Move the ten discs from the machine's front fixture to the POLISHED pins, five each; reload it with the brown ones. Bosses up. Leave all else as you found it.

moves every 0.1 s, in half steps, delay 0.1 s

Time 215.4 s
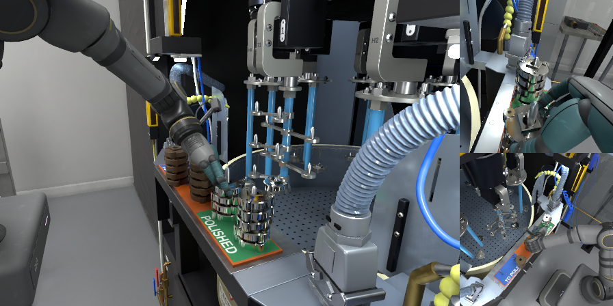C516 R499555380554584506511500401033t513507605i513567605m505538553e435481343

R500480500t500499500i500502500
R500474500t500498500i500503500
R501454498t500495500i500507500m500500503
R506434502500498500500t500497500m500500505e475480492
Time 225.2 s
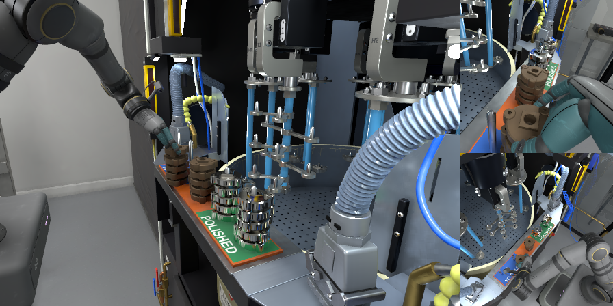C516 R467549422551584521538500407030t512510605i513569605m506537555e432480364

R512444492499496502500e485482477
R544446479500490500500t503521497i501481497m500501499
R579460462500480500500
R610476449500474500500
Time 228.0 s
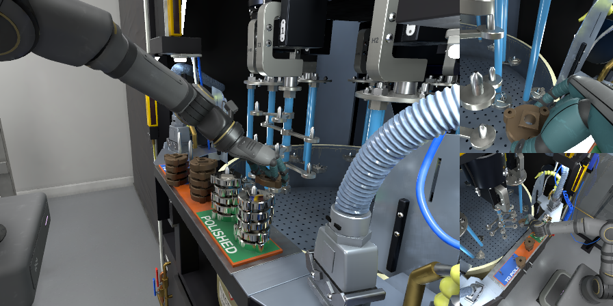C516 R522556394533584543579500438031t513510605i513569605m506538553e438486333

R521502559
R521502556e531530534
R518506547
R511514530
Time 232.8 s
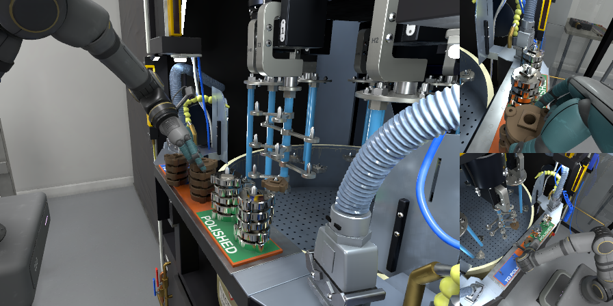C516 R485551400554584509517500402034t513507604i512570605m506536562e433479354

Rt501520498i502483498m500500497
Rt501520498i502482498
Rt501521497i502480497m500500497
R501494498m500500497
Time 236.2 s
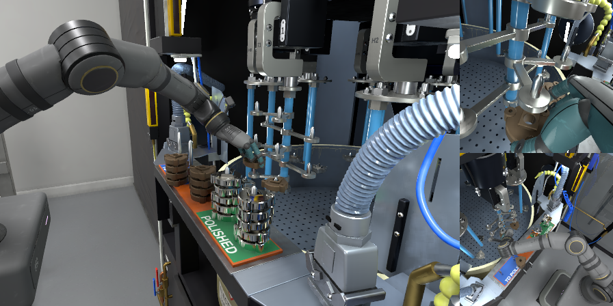C516 R516559428546584528553500415031t513510605i513569605m506537552e446499368

R500530497
hold
hold
hold
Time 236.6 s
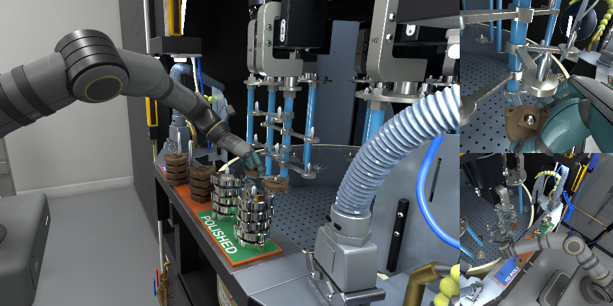C516 R516564428546584529553500415031t514509605i512569605m506537552e448502368

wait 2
Rt500511499i501490499
R500496500t499500500i500499500
R498486499t500499500i500501500
R494478495t500498500i500501500
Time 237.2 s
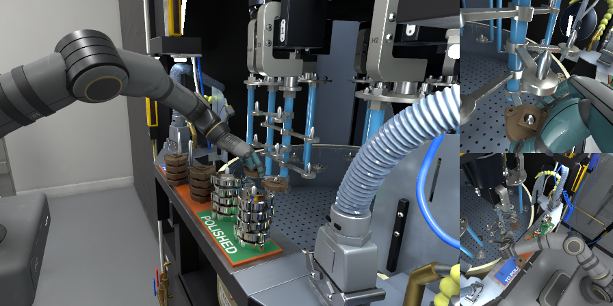C516 R516564428546584529553500415033t514508605i512570605m506537552e448502368

R486474491t501498500i500502500
R479476485t500498500i500502500
R465482479t500493500i500508500m500499504
R452482470t499488500i500512500m500499506
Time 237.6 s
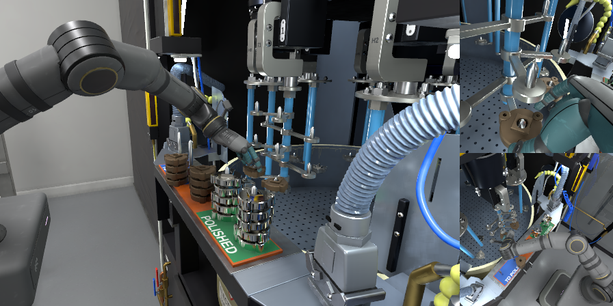C516 R513560427546584529553500415036t514506605i512572605m506537553e447499366

R431472463t499488500i501511500m500499507
R414456459501500498500i501507500m500500505
R406434463503498497500m500500504e450424450
R402420470504498495500e439424454
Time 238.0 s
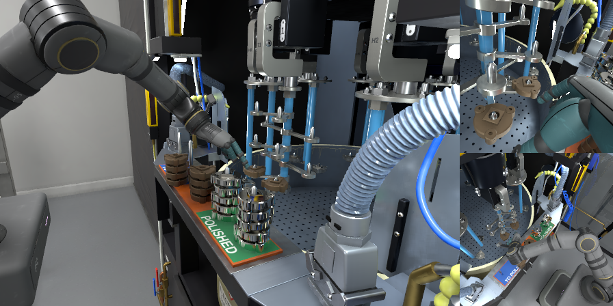C516 R502555421547583530553500415055t513493604i512585605m506536560e443490360

R399416481504498493500e431428463
R392424488505498491500
R380446496506498490500
R374470501507498488500
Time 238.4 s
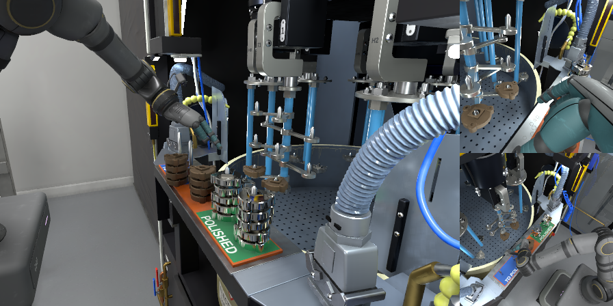C516 R485542418550580533555500416055t513493604i512585605m506536562e432478353

R377502507509498486500
R391528508509498486500
R425546508
R461554503
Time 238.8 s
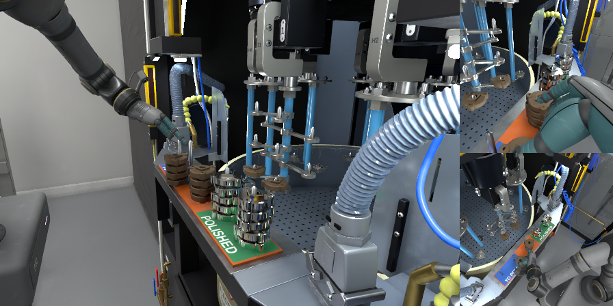C516 R468541419555575537556500417055t513493604i512585605m506536562e421471353

R486540501
R496524499
hold
hold
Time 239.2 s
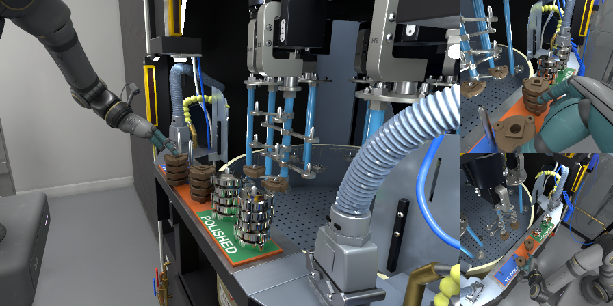C516 R463548420556573538556500417055t513493604i512585605m506536562e423473357

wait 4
R504498498
hold
hold
hold
R515516507t500503500i500498500e524516509
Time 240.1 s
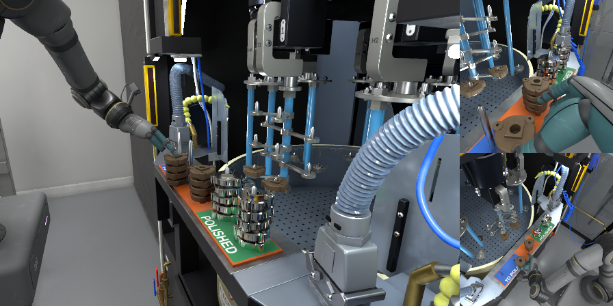C516 R463548419556573538556500417055t513493604i512585605m506536562e423473357

R525532513t500509500i500492500e539528519
R527540515t500512500i500489500
R519534511t500511500
R509522505t500511500i500492499
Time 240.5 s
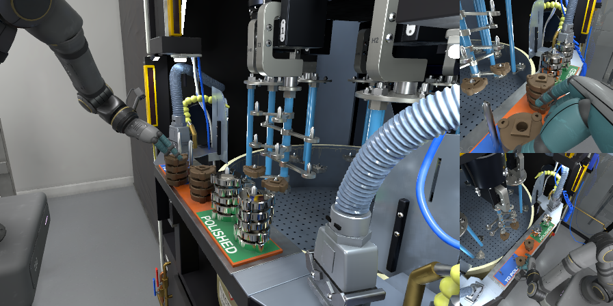C516 R466552421556573538556500417043t513501605i513576606m506536562e428476359

Rt500502500i500499500
Rt500507500i501495500m500500499
Rt500513499i501489500m500500498
Rt500518498i501483498m500500497
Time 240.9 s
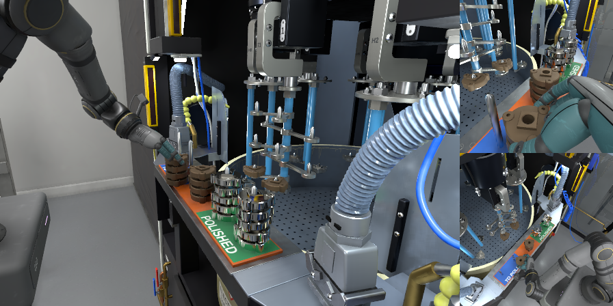C516 R467555422556573538556500417034t513507605i513571605m506536562e430478361

Rt501517498m500500497
Rt501521497i501481497m500500497
R501498498m500500497
R501494498
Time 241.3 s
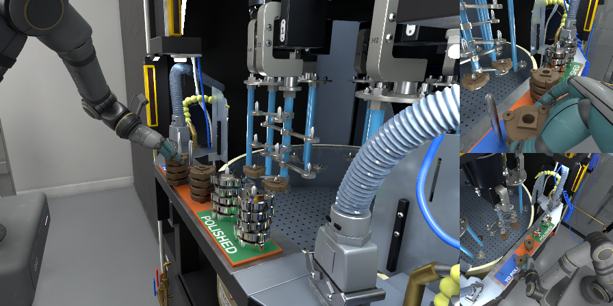C516 R467555422556573538556500417031t513509605i513569605m506536558e430478361

R503486500m500500497
R503480500
R501474498
R501466498m500501498
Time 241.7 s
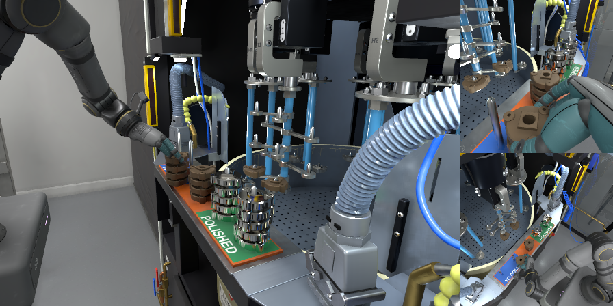C516 R467553422556573538556500417030t512509605i512568605m506536555e429477360

R500454497
R501444498
R507440495500498500500
R524446486500490500500e465478460
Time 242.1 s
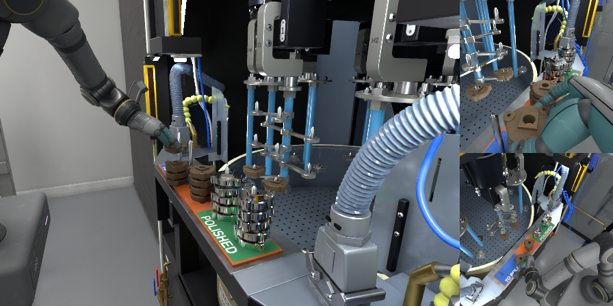C516 R467546422556573538556500417031t512509605i512568605m506537553e425474358

R547456472500482500500
R579472452501474498500
R604484438501466498500
R620492428498460499500e490504409
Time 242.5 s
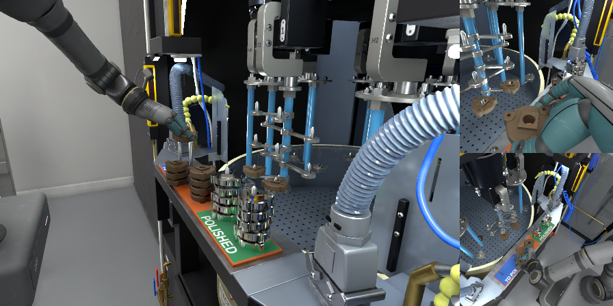C516 R476540417552573544564501423031t512509605i512568605m506537553e419470350

R625494425498456499500
R627494423500456500500
R629496423501456498500
R630498426501456498500
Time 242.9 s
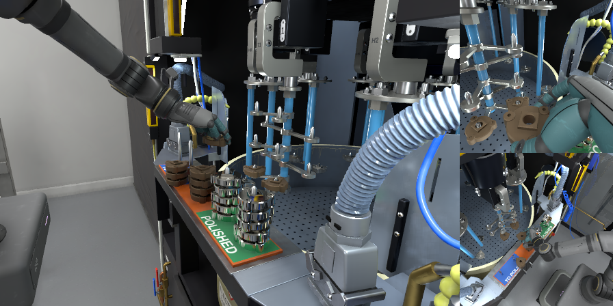C516 R496539407540574555581501441031t512509605i512568605m506537553e419472335

R633504429501458498500
R634512437501460498500
R637520445501462498500e574580458
R639528455501464498500e587602461
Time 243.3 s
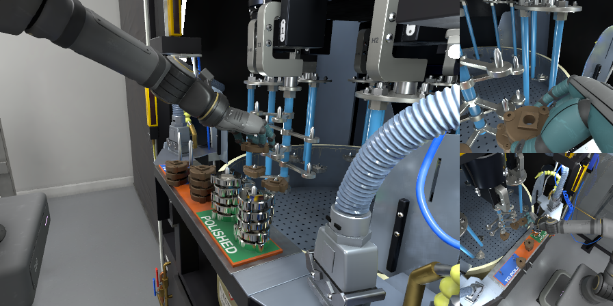C516 R517540396526573563592501462031t512509605i512568605m506537553e426480324

R636532460500466497500e594626466
R616534467500472497500
R589530475501478498500
R554522485
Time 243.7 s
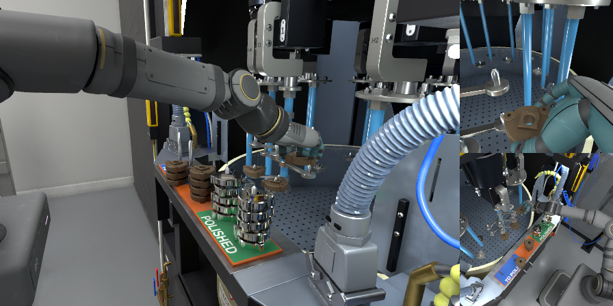C516 R537544390514573566598500479031t512509605i512569605m506537553e440498318

hold
R508506499500498500500
hold
hold
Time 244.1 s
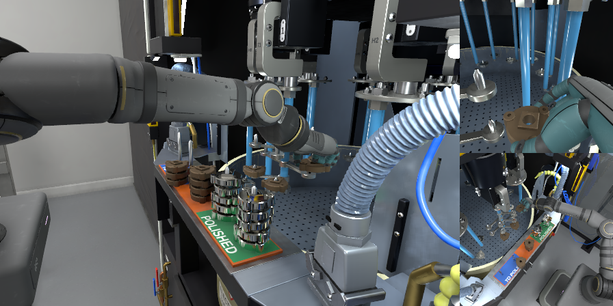C516 R542546389512573567599500483031t512509605i512568605m506537553e444507318

hold
R503498518
R505498538
R508498556
R510500563
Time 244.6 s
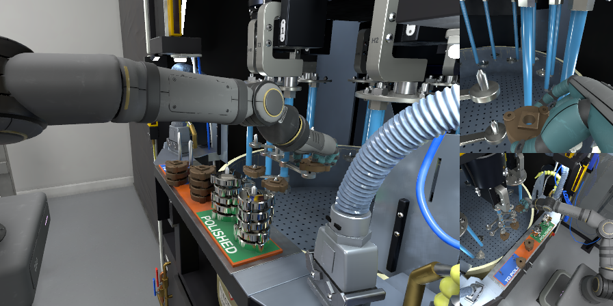C516 R543546391512573567599500483031t512509605i512568605m506537553e445507320

R510502560
R509506552
R506514534
R503524518
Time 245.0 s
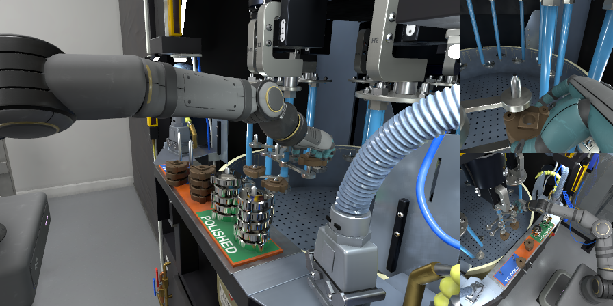C516 R544547401511573567599500483031t512509605i512568605m506537553e449507327

R500534506
R499538502
R498530499
hold
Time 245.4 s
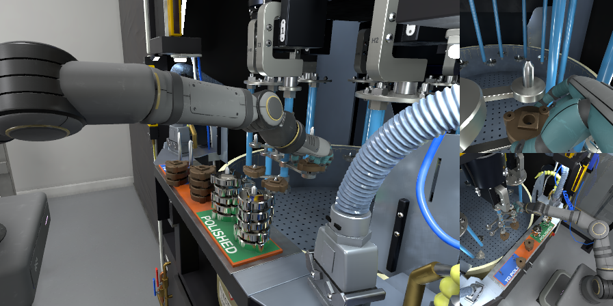C516 R545552403512573567599500483031t512509605i512568605m506537553e450508329

hold
hold
R500500500t501516498i502486498
R500496500t500505500i500495500
R500486497t500499500i500501500
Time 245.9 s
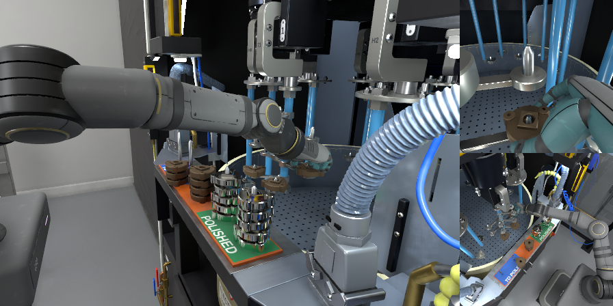C516 R544554403512573567599500483031t513509605i512569605m506537553e450509329

R499476492t500499500i500501500
R497472482t500498500i500502500
R493474468t500498500i500502500
R488480446t500495500i500505500m500500501
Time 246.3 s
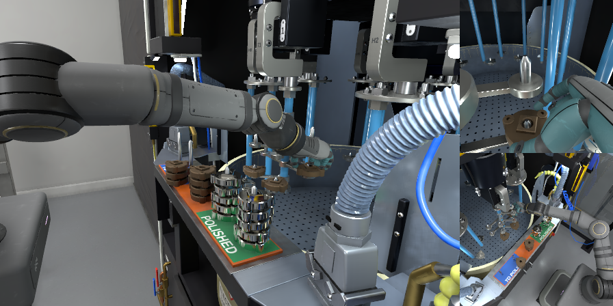C516 R544552402512573567599500483034t513508605i512571605m506537553e450508328

R476482433500498500500t500490500i500510500m500499505
R442480451500494500500t500487500i500512500m500498506
R406476484500490500500i500510499m500499506
R378472518500486500500i501505499m500500505
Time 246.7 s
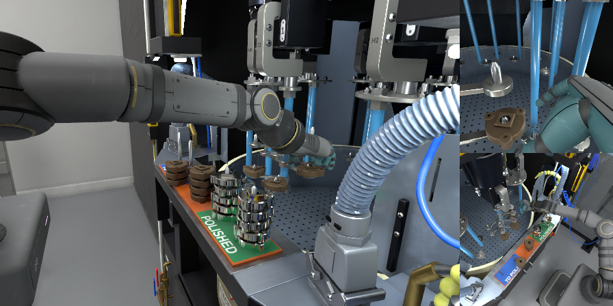C516 R542549394512573567599500483044t512500605i512578606m506537556e445505320

R366474539499484502500i501501500
R362476549500482503500
R361476553500482503500
R361476553500482503500
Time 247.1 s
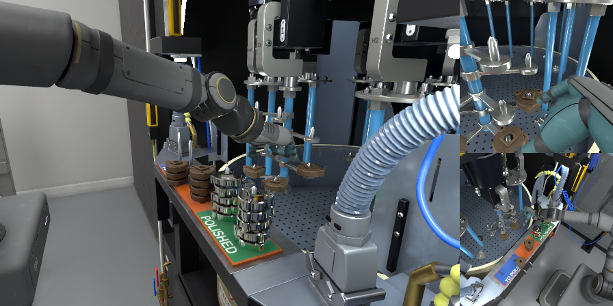C516 R520544397506573568600499491055t512493604i513584605m506536562e434493314

R362478556499482502500
R360482558500482500500
R362488559500480500500
R362496559500480503500
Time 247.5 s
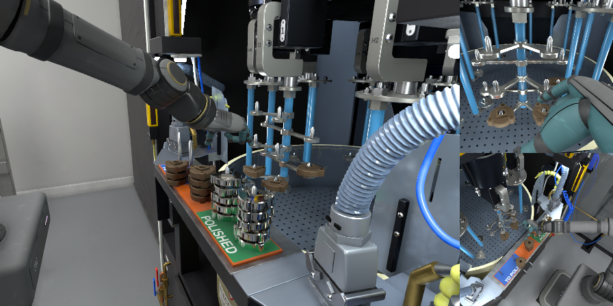C516 R500540404501573568600499500055t512493604i513586605m506536562e422482315

R366506557500482503500
R386534548499484502500e482488509
R413562539499488502500e533528483
R447576526502492501500e569560467
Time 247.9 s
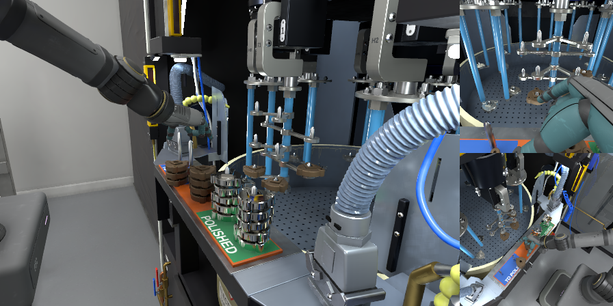C516 R476540414493573567599499510055t512493604i513586605m506536562e413476318

R474574515e575568469
R491552508e554550480
R497528503500498500500e529528490
R500510500
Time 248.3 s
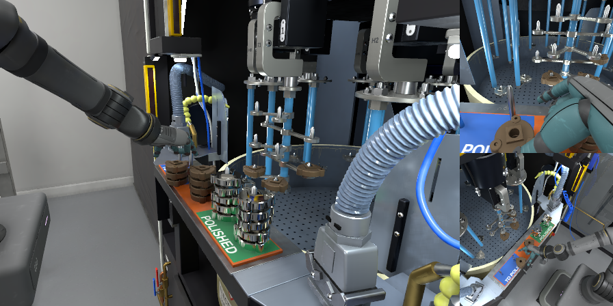C516 R469552417491573568599500514055t512493604i513586605m506536562e424485313

hold
hold
hold
R500516516t500506500i500494500
R500530528t500512500i500489500
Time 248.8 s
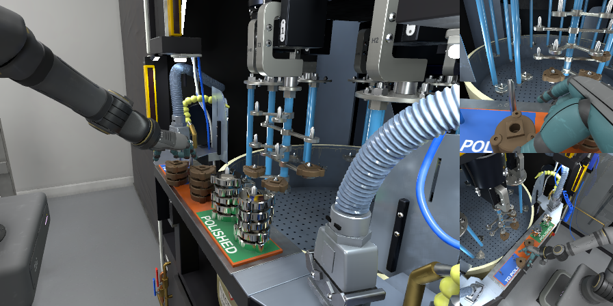C516 R468553417490573568599500514055t512493604i513586605m506536562e426487313

R498538530t500512500i500489500
R498534522t500511500i500489500
R499522510t500503500i500498500
Rt500506500i500494500
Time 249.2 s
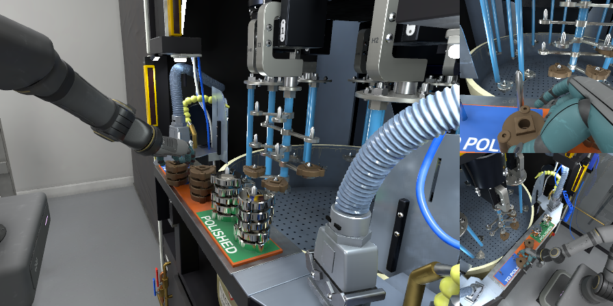C516 R468558421490573568599500514037t513505605i513573605m506536562e433492315

Rt501512499i501489499m500500498
Rt501519498i501482498m500500497
Rt501519498i501483498
Rt501521497i502480497m500500497
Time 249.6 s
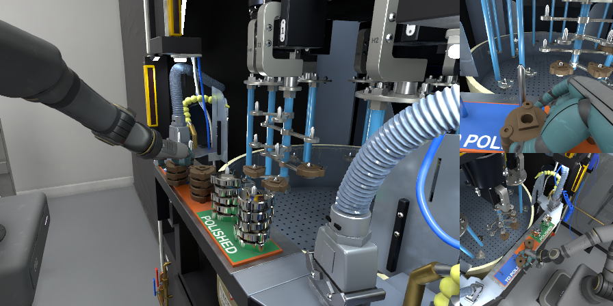C516 R468560422490573568599500514032t513508604i513569605m506536560e434493315

Rm500500497
hold
R500494500m500500497
R500488500
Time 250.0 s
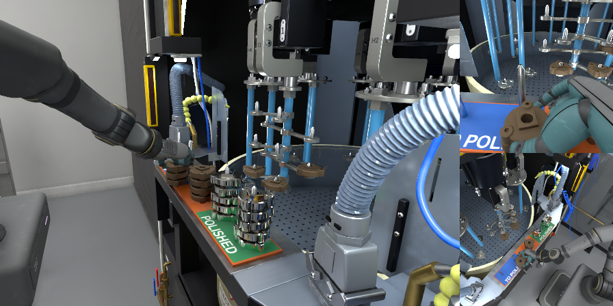C516 R468560422490573568599500514031t513509604i513569605m506536557e434493315

R500480500
R500474500m500501498
R503452500
R501428498500502500500e442438514
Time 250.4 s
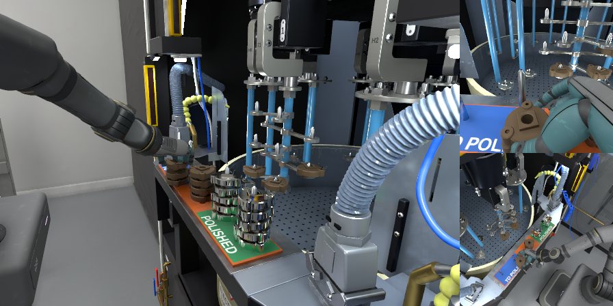C516 R468557422490573567599500514031t512509604i513569605m506536554e432491315

R501404498500508500500e418424520
R501400498500518500500e413428523
R519422490500530500500e433448524
R541454477500540500500e461468522
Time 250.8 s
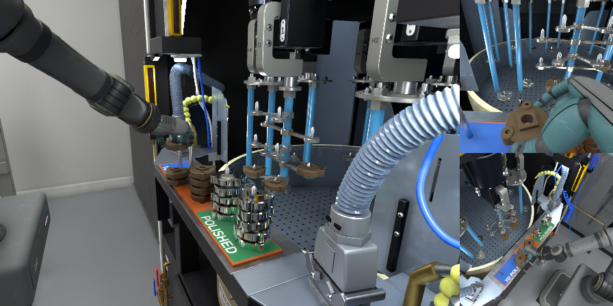C516 R469544422493573568599500510032t512509604i513569605m506537553e421480318

R572478458502546501500t504520497m500501499
R593490448500550500500
R607492441500550500500
R611494439500552500500
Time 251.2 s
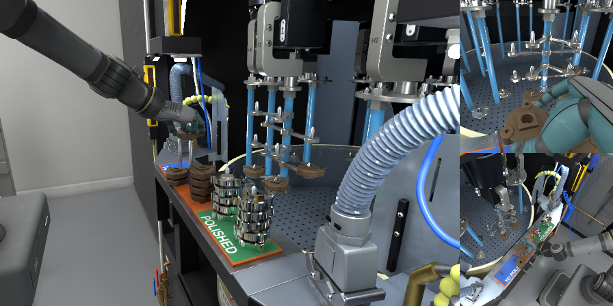C516 R478538416509573568599500486032t513509604i513569605m506538553e416475321

R614494436500552500500
R614492436500552500500
R614492436498552499500e540508531
R609492438498550499500
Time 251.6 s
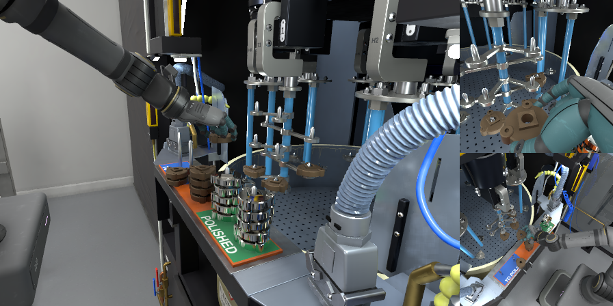C516 R497537406528573562591501458032t513509604i513569605m506538552e419474327

R595496446498544499500
R574496458498534499500
R546498473498522499500
hold
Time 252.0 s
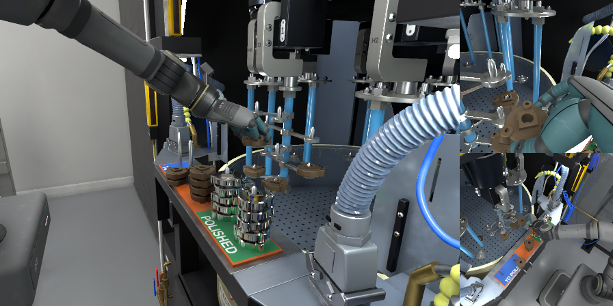C516 R514537397543573553578500437032t513509604i513569605m506538552e426477331

hold
R503498500
hold
hold
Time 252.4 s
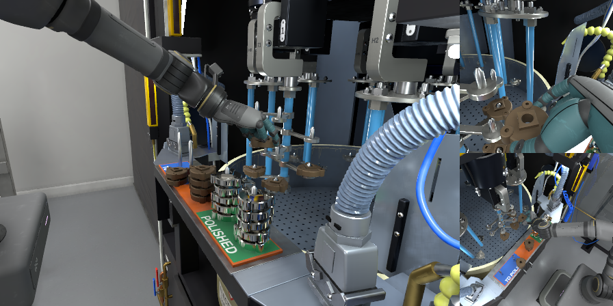C516 R517537396545574550574500433032t513509604i513569605m506538552e427477332

R513498513
R525500526
R536500538
R541500545501500498500
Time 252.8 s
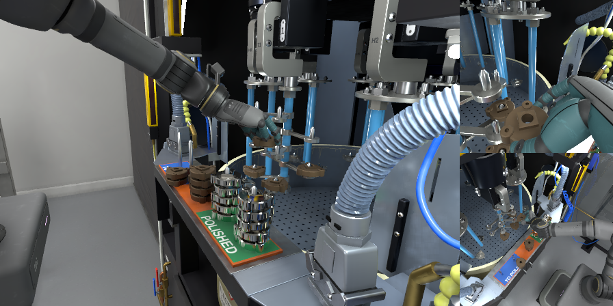C516 R519537398545574550574500433032t513509604i513569605m506538552e429478333

R538502542
R533506535
R522516524
R511524512500500500500
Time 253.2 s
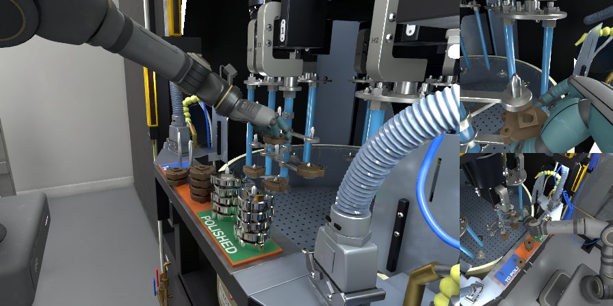C516 R525537404546573551574500433032t513509604i513569605m506538552e436483337

R505534504
R500538500
R500530500
hold
